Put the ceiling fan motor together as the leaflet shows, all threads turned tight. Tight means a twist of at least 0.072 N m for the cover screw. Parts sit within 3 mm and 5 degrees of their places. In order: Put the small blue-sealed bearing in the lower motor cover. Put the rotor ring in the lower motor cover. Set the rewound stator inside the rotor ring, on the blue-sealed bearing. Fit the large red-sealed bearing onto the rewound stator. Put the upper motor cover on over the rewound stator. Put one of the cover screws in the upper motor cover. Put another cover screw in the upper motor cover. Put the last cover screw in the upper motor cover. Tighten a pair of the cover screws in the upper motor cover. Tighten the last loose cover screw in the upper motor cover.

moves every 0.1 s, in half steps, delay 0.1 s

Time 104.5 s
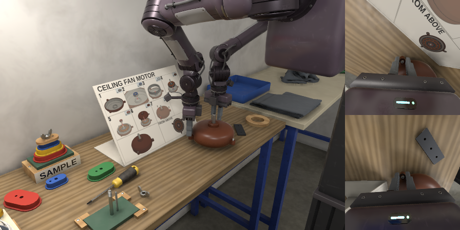C524 R550638532500600500578500438017e609526549 L518637501500600500515500599013e493520449

R496498498501408501500 L501498492500408500500
R493498498501388501500 L502498490500388500500
R495498497500394500488e466472495 L502500490500392500488
R496498498500434500500 L500500494500432500500
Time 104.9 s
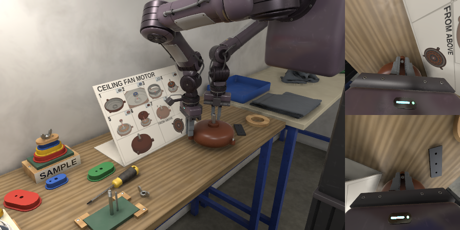C524 R549638532500600500600500500009e604520549 L518637500500600500450500587008e491527443

R500498497500484500500 L500500497500486500500
R503498497500546500500 L499500499500546500500
R506498498500594500500 L499500501501592501500e508468527
R507498496500614500500 L498500504501614501500
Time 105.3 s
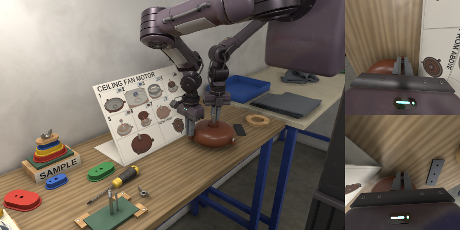C524 R549638532500600500600500494008e606522549 L518637500501600500454500589007e492524445

R507498496500608500510 L500500503501610501510
R504498496500566500505e509514498 L499500501501568501505
R503498497500522500500
hold
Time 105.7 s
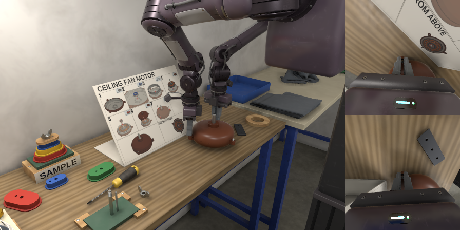C524 R550638532500600500578500438008e609526549 L518637501500600500515500599007e493520449

R499498499500490500500 L500498497500490500500
R497498500500450500500 L502498496500450500500
R496498498500408500500 L502498493500408500500
R495498497501388499500e468470497 L502500490500388500500e493534477
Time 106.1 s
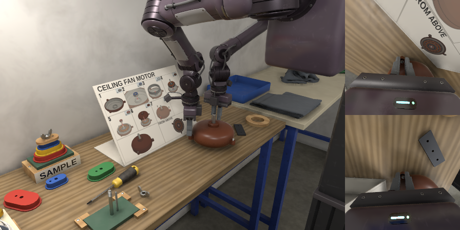C524 R550638532500600500591500459013e607523549 L518637501500600500490500600012e492524446

R495496497503392500487 L502500490500392500488e496530480
R496498498500434500500 L502498493500434500500
R500498497500486500500 L500500497500486500500
R503498497500546500500 L499500499500546500500
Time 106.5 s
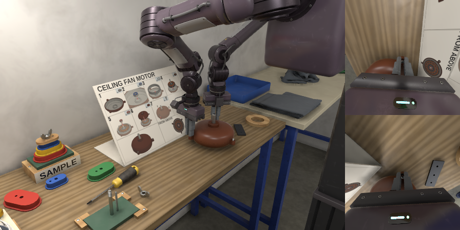C524 R549638532500600500598500519008e603519549 L519638500500600500435500576007e491527443

R506498498500592500500 L499500501500592500500
R507498496499614501500e524528500 L498500504501614501500e512464532
R506498495499610501510 L500498503501610501510
R504498496500566500505 L499498501501568501505
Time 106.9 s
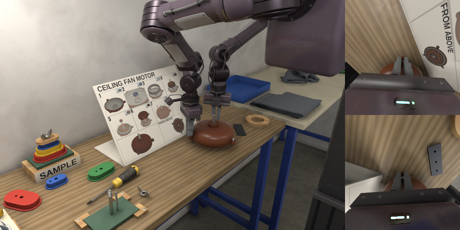C524 R549638532500600500593500462008e607523549 L518638500501600500486500599007e492522447

R503498497500522500500
hold
R497498497500490500500 L500500497500490500500
R496498498500450500500 L502500496500450500500
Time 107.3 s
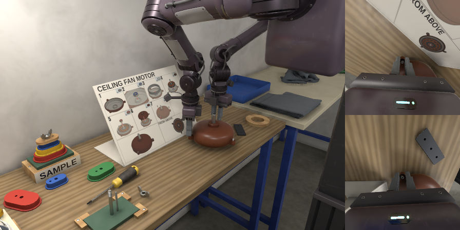C524 R550638532500600500578500437013e609525549 L518637501500600500515500599012e493520449

R497498500500408500500 L502498493500408500500
R496498498501388499500e466470498 L502498490500388500500e493534477
R495498497501392501487 L502500490500392500488e496530480
R496498498500434500500 L502500493500434500500
